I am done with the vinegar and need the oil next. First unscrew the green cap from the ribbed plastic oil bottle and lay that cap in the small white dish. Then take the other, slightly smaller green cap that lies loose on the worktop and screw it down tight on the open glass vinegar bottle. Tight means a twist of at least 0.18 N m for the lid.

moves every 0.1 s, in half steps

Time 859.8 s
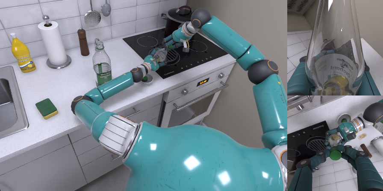C546 R545624456471584546405481474019t500480644i512511645m488520646e618601386 L542647480564491576569551448000t500507641i512490642m488492641e448661386

R501496502468588551500
R501496502468590551500
R501498502467590549500e497502499
R501500502467588549500
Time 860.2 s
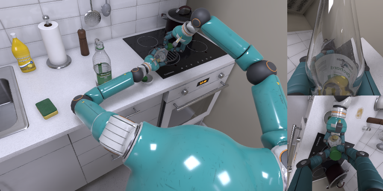C546 R544623456470584546424450541018t500480644i512511645m488520646e617602386 L543647480563492577568552449000t500507641i512490642m488492641e448661387

R504500503470588550500
R505500502470590550500
R505500502467588549500
R504500503467588549500e499502498
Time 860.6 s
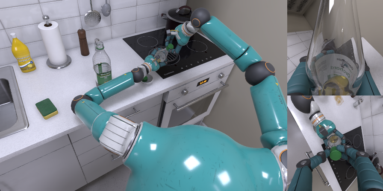C546 R544623456470584546487449585018t500480644i512511645m488520646e616604386 L543647480563492577568553450000t500507641i512490642m488492641e448661387

R504500503468590551500t500529485i500481491m500470486
R505500502470590550500
R505504502469588548500
R505502502472574542500
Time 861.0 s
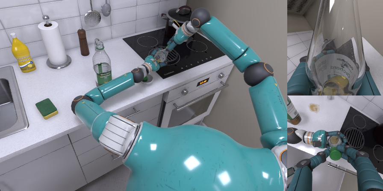C546 R544623456470583547557476578018t500480644i512511645m488520646e616605387 L543648479563492577568553450000t500507641i512490641m488492641e449661386

R504502500479558534500
R504502500482546526500
R504500498486538521500
R504500498492522511500
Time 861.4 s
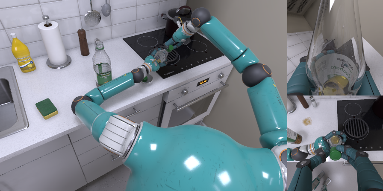C546 R544623456470583546584500554018t500480644i512511645m488520646e615606387 L543648479564491577568553450000t500507641i512490641m488492641e449661386

R504502498497508504500i500483492
hold
hold
R504502498496508505500e506496499
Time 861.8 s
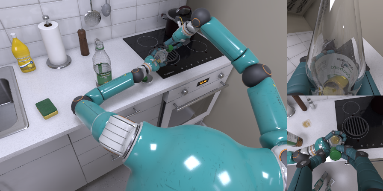C546 R544623456470583546586502551018t500480644i512510645m488520646e615607387 L543648479564491576568554450000t500507641i512490641m488492641e449661386

R504502498494516510500
R505502497492520511500
R505500497494520510500
R504502495495512507500
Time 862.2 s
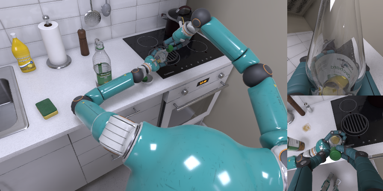C546 R545624456470583546591509541018t500480644i512510645m488520646e616606387 L543648479564491576568554450000t500507641i512490641m488492641e448661386

hold
R504502498498502501500
hold
hold
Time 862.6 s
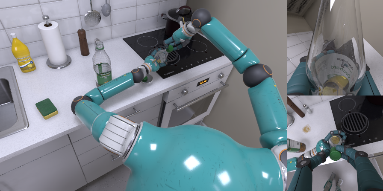C546 R545624456470583547592512538017t500480644i512510645m488520646e616607387 L543648479564491576567554450000t500507641i512490641m488492641e448661386

R504502495496508505500
R504504495493516508500i500485493m500469485
R504504495492520511500
R504504495492520511500
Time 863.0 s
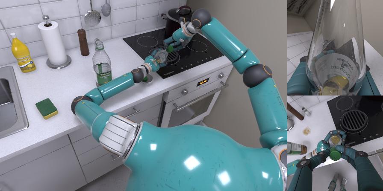C546 R545624456470583547594517530017t500480644i512509645m488520646e617607387 L543648479564491576567554450000t500508641i512490641m488492641e448662386

R505504497495514507500
hold
hold
R503500496t500523490i500490496m500476490
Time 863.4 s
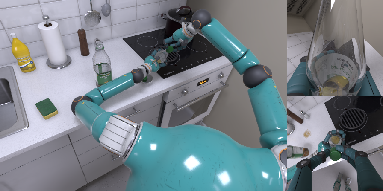C546 R545624456470583547595521524017t500480644i512509645m488520646e617608387 L543648479564491576567554450000t500508641i512490641m488492641e448662386

R504498495t500508497i500496498m500491497
R507492492t500499500i500501500m500501500
R510484488t500498500i500502500m500502500
R514468479t500498500i500503500m500503500
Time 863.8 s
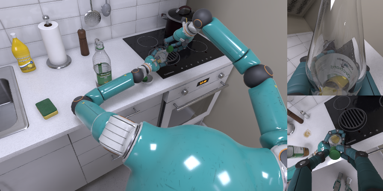C546 R546623455470583547595521523023t500476645i512511645m488521646e618607387 L543647479564490576568554450000t500508641i512490641m488492641e449662386

R518454470t500498499i500504499m500504500 L493500508493498499500
R522446468t500489500i500520500m500512500 L485498515483494507500
R523446472t500480501i500528501m500519500 L473498526471486513500
R523444474t500476501i500530501m500522500 L459496533461474507500
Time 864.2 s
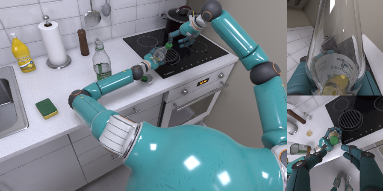C546 R550612449470583547595521523047t500466645i512528646m488532647e621602386 L540648482560501580569551448000t500507641i512490641m488492641e446651389

R524446476t500485500 L452498537457462496500
R522446477t500493500e511464487 L454502541463456470500e518500513
R520448478i500504500 L456508544475454448500e535564502
R516450480502500499500 L462522548485462442500e549606490
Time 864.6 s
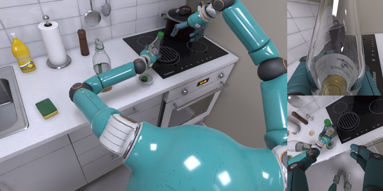C546 R555600444470583547595521523079t500451645i512547646m488547647e624595383 L529649491536513592590521462000t500507641i512490641m488492641e449650392

R517456482 L468530546493474449500e558614481
R514464484 L477532537498486471500e547582482
R509474486 L485528526499494489500e528540489
R505488493 L493514513e511512499
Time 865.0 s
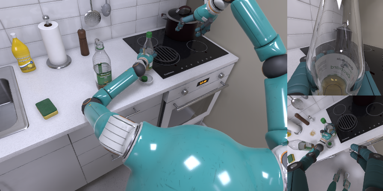C546 R558593441471583547595521523079t500451646i512547646m488548646e625591382 L523655500528508596596497473000t500507641i512490641m488492641e458668389

R501494497 Le503500501
L505506497498500501500e501500502
hold
hold
